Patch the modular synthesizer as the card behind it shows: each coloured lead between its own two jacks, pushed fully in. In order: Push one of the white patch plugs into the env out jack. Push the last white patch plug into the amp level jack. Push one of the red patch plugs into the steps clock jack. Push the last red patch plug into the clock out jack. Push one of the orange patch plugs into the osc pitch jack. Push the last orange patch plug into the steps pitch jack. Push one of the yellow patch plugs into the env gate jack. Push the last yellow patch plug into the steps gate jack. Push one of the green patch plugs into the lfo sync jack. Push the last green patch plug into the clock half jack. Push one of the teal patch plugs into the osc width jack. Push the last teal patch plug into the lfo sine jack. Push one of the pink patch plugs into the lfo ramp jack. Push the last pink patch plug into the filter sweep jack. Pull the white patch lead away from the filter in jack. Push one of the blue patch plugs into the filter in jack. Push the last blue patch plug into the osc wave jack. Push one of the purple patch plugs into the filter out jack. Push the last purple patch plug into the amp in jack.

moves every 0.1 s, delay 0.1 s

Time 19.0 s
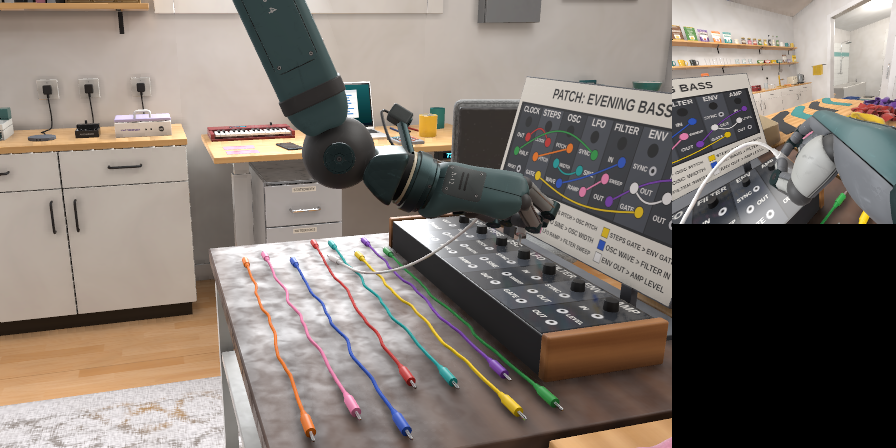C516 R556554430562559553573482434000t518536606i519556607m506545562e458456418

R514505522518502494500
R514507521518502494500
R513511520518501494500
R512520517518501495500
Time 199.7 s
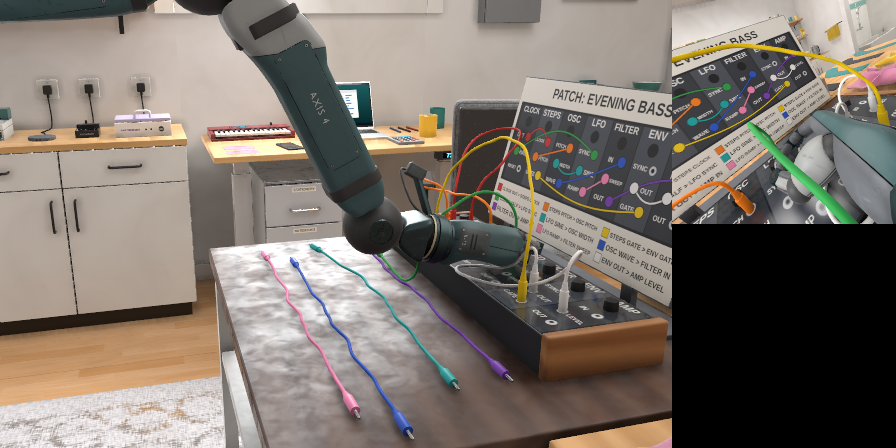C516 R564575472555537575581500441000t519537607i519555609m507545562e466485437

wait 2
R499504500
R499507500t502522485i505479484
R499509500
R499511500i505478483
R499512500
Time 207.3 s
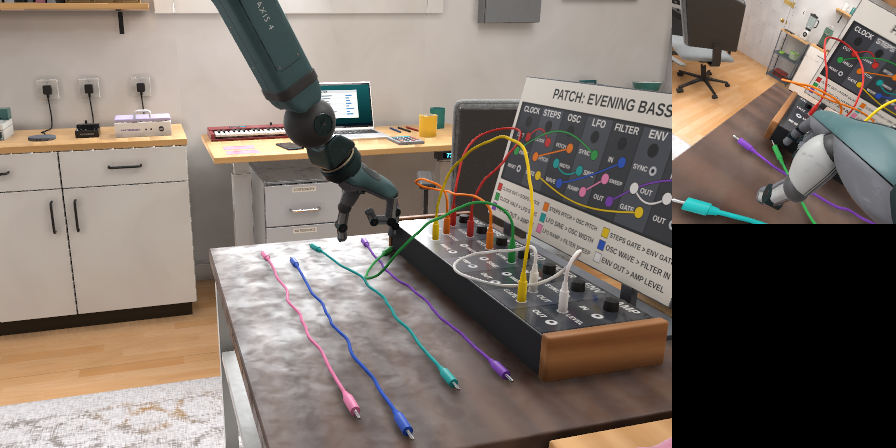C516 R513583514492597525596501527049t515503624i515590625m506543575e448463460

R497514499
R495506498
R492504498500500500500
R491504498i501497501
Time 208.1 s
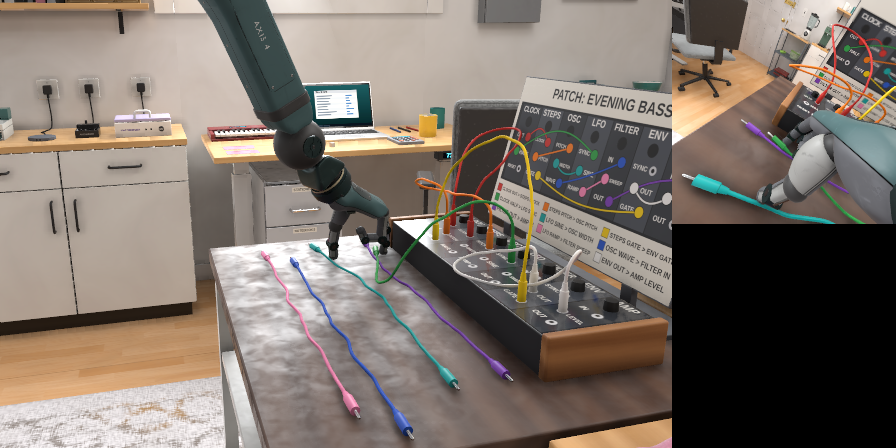C516 R509588512493596525596500528048t515503624i516590626m506543575e449465461

R501494500t502508493i500490484
R500496500t501512484i500489482
R500496500t500510484i500491486
R500495500t500509488i501491495
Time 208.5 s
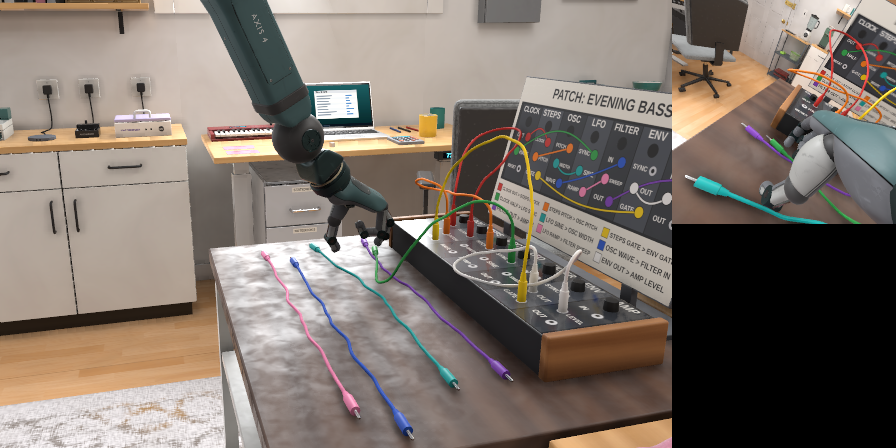C516 R509586512493596525596500528035t516512618i516579613m506543575e448463461

R501495498501501500500t501510495i502490499
R503496497502503500500t501509498i502488500
R504498497502504501500t501510500i501495500
R505499496502504501500i500495500
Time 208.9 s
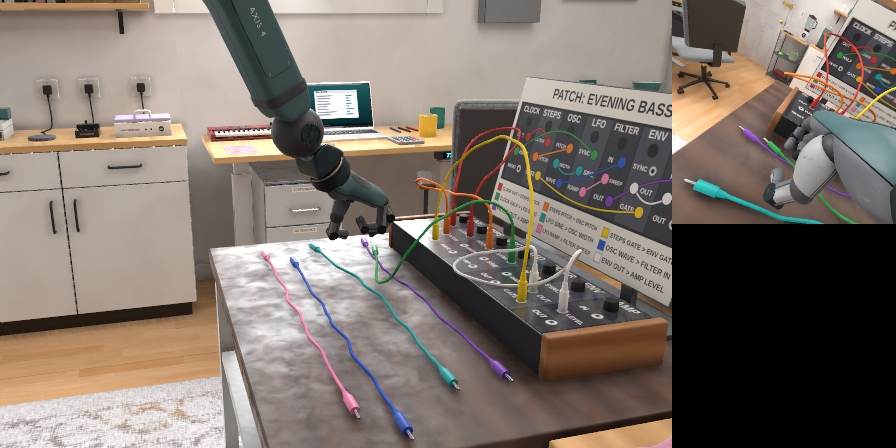C516 R510584512493596527597500526018t517523607i517568608m506543575e447461460

R505500496502504500500t501505500
R505500496503504500500t499495499i500496499m500500499
R505501496503504500500t500501497i502491496m500500497
R505501496502504501500t500500499i500499499m501500500
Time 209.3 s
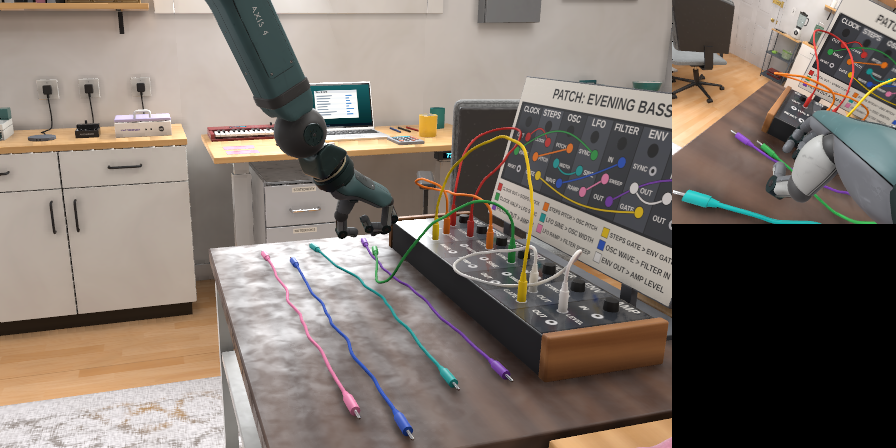C516 R512583510494595530598500520010t518529607i518564608m506543574e448461459

R506501496502504501500t501507498i501495498m500500499
R506501496503504500500t500502501i499504502m500500502
R506501495503504500500
R505501495502504500500
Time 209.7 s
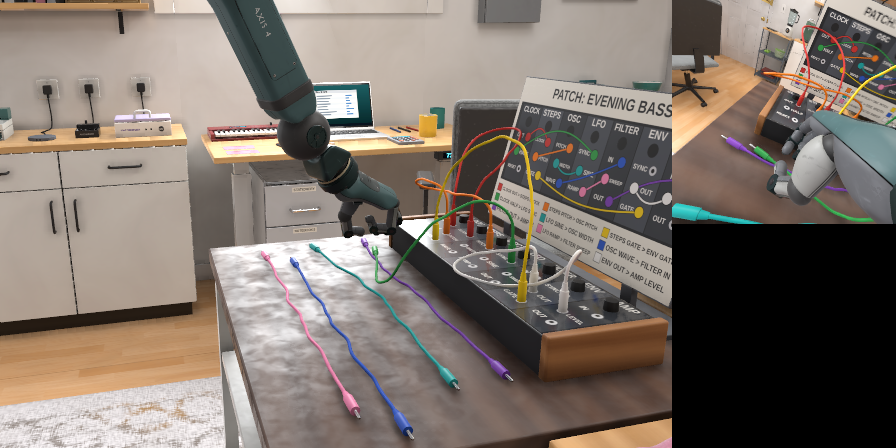C516 R514583509495594534599500515005t518532605i519559606m506543573e449462458

R505501496502503500500
R504501497502503500500
R503501498
R502501499501501500500
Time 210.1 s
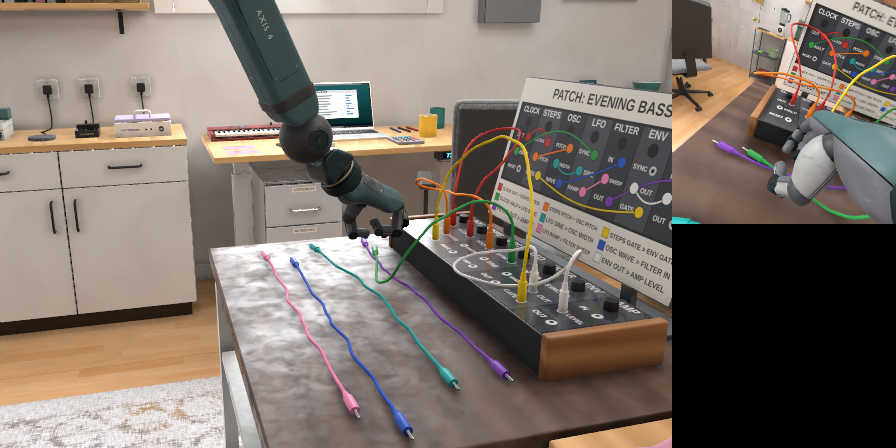C516 R516583508497593538600500510007t517531606i518563608m506543575e450462457

hold
hold
hold
R499498501498498500500t499489501i498512500
R497494503496495500500t498483508i497522511
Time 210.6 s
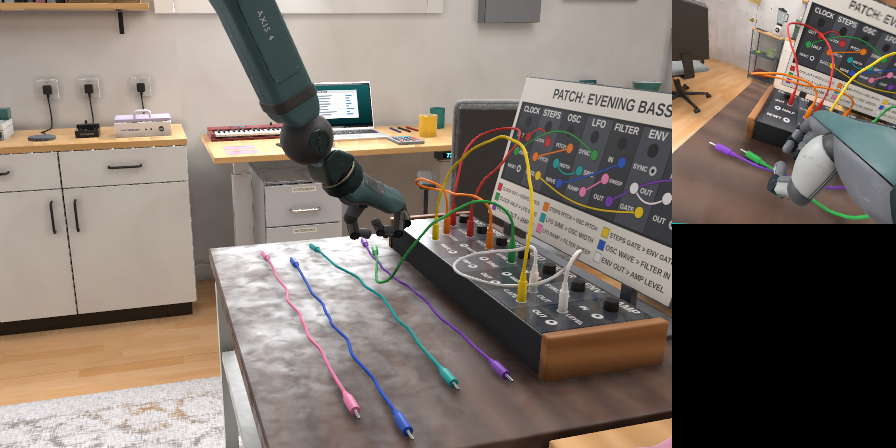C516 R517583507497592538600500509007t517531606i518563608m506543575e450463457

R494490506494492500500t498479515i497525517
R493488508492490499500t500482516i499517515
R493486509491488499500t500488510
R493486508491488499500
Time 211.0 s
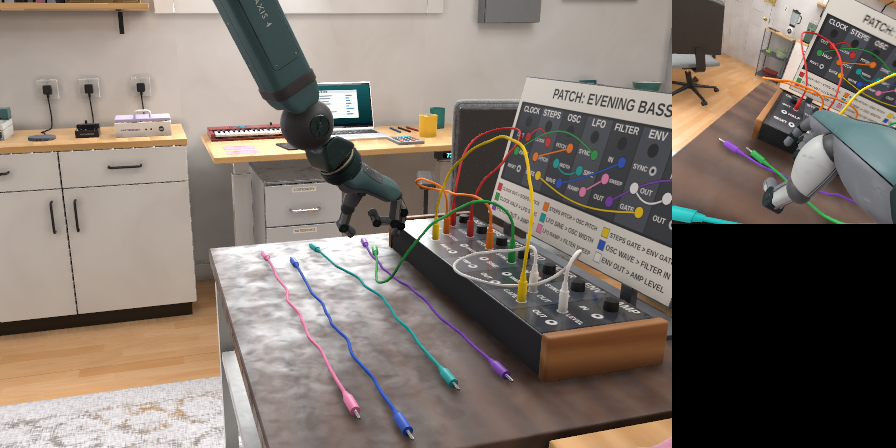C516 R514579509494595530598500519042t516510620i514590624m506543575e448459457

R493488507493490500500t500498501
R494490506494492500500t501499501
R496493505495494500500t500499500
R497496504497495500500t499499500
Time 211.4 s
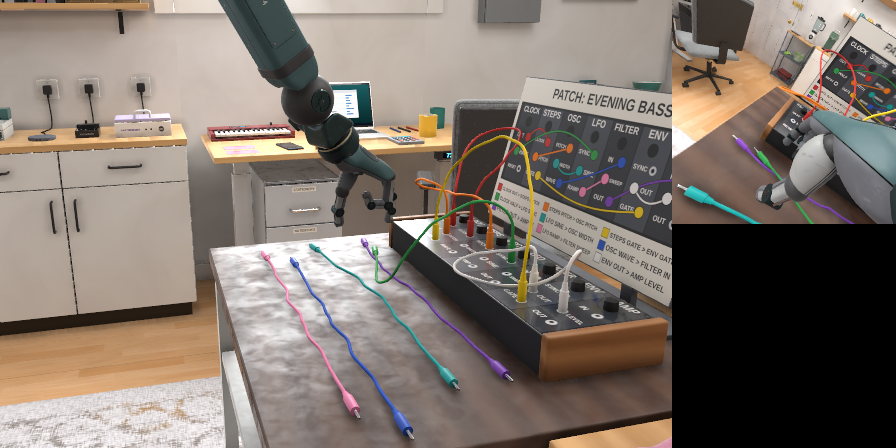C516 R512573511492598518594502533048t516504624i515590626m506543575e445455457

R498499502t499500500
R499500501499499500500
hold
hold
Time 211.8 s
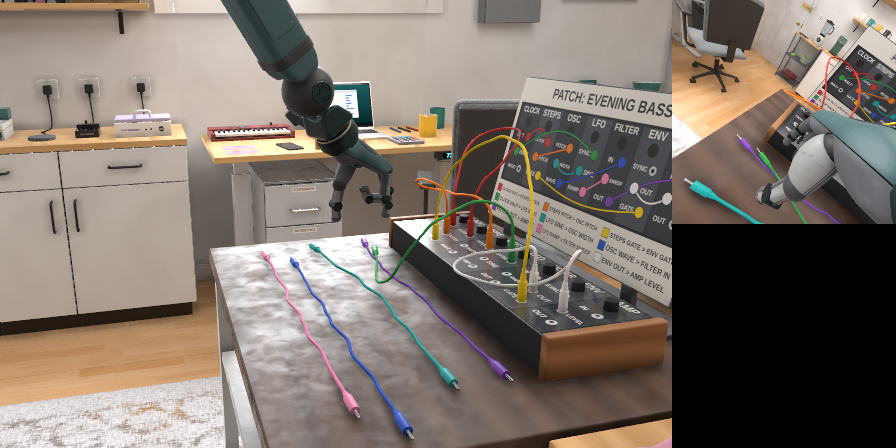C516 R511572512491598515593503537049t515503625i515590626m506543575e444454458

R499506500
R499513500
R499520501
R499524501
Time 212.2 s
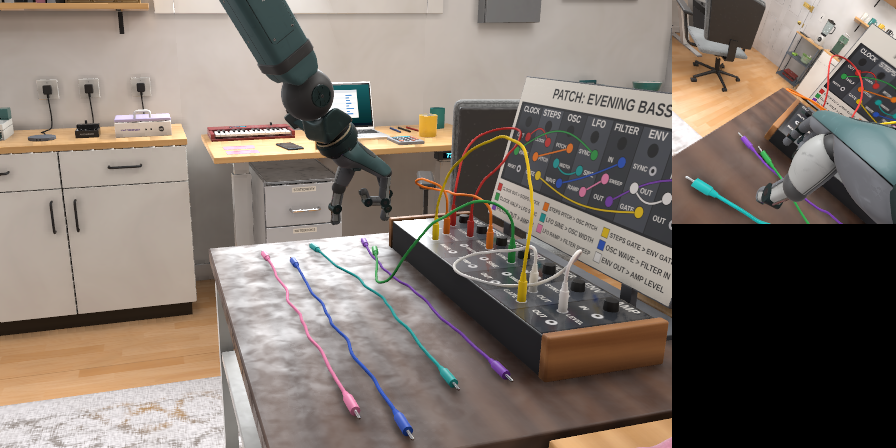C516 R510574512491598515593503537048t515503625i515590626m506543575e444455458

R499525501
R499524500
R499521500
R499517500
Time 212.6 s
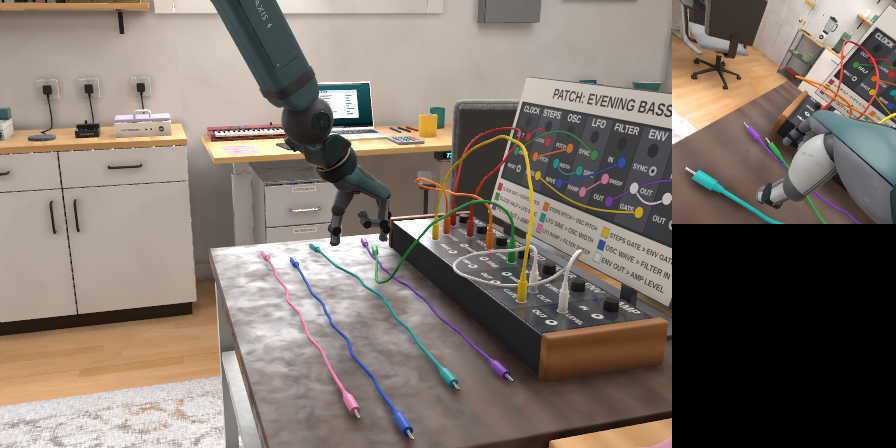C516 R510584513490598515593503537048t515503625i515590626m506543575e447462461

R496510499500499499500
R490505497
R488501496
R487500497
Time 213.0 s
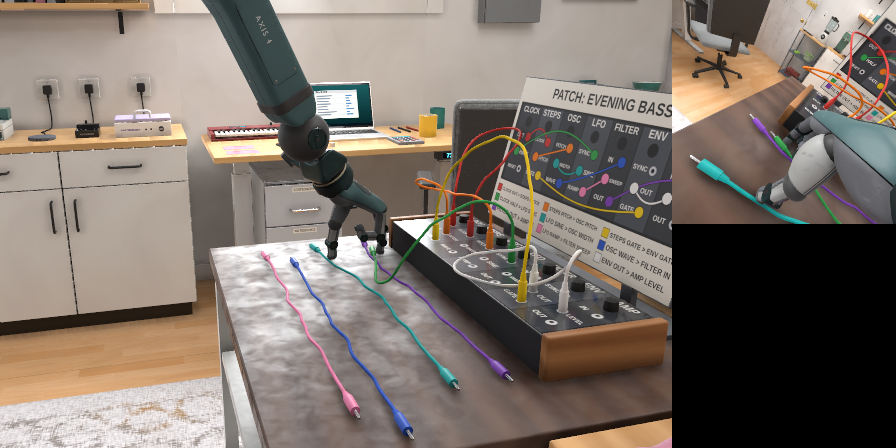C516 R508588512491599515592503538048t515503625i515590626m506543575e448464461

R488501497500499500500
R489501497
R493497498
R499494500t500501499i500498497
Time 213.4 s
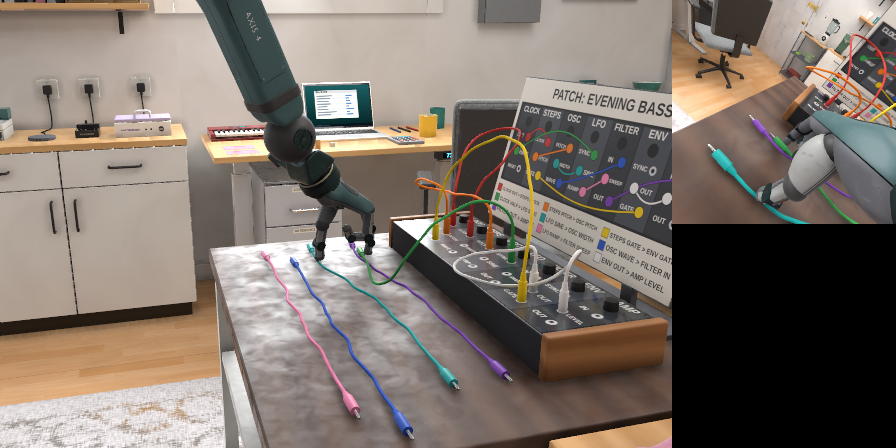C516 R503588511491599515592502539048t515503625i515590626m506543575e447462461

R501494501t501508493i500490484
R501496500t501512483i501489482
R500496500t500510484i501491486
R500495499t500508488i502490495
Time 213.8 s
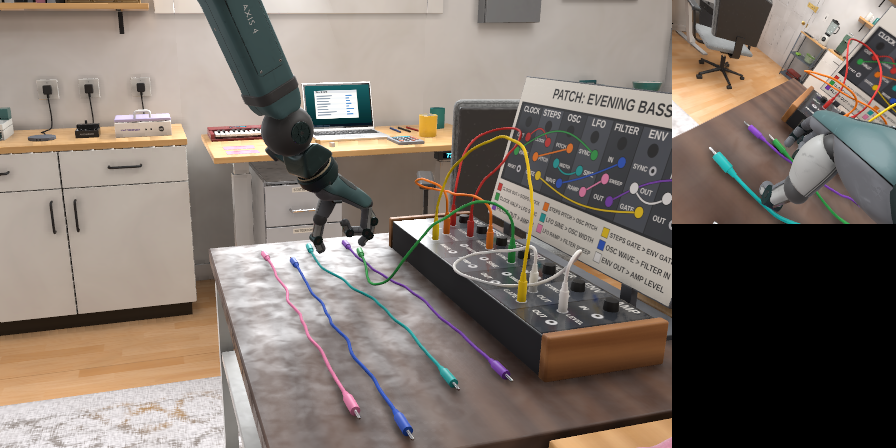C516 R503585511491598515592503539035t517512618i515580613m506543575e446460461

R501496499501501500500t500509495i501489499
R503497498501502500500t501510498i501488500
R505498498501503501500t501511500i500495500
R506499498502503500500t501507500i501496500
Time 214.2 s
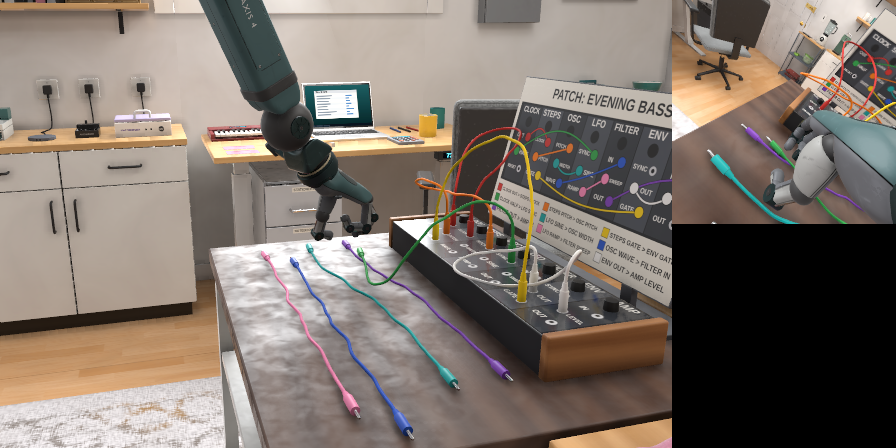C516 R503583510491598516592502538018t517522607i517568608m506543575e445458460

R506500498502503500500t500505500
R506501497502503500500t499494499i500496499m500500499
R507501498502503500500t500500498i501491497m500500497
R507501498502503500500t500500499i500499500m500501500
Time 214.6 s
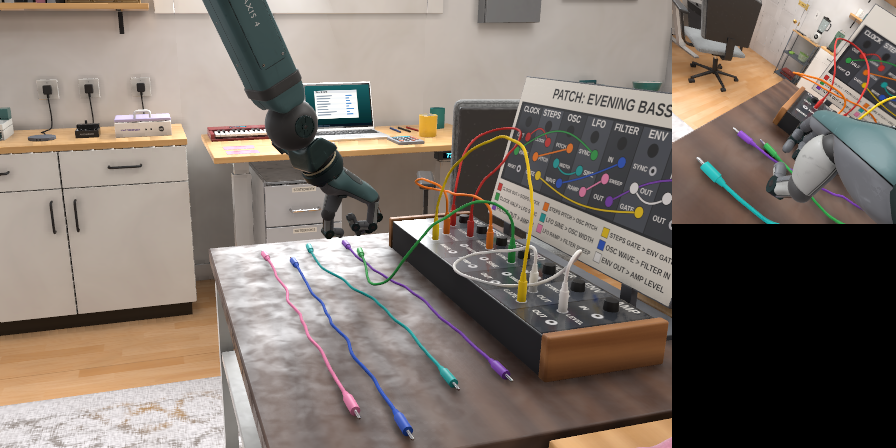C516 R506583509492598519594502534010t517529607i518564608m506543574e446459459

R507501497502503500500t501507498i501495498m500500499
R506501497502503500500t500502501i499504501m500500502
R506501497502503500500
R507501498502503500500
